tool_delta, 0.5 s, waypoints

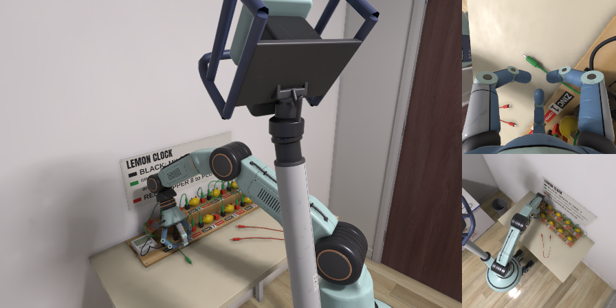R -206 653 834, 30 89 -35, -48 46 75, 29, tips 0 -22 133, 20 10 132, -19 12 133. Base. Camera 697, -1 34 94, 100 4 0

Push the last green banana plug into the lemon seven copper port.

R500495511510506496499t500500500i499501501m500500500
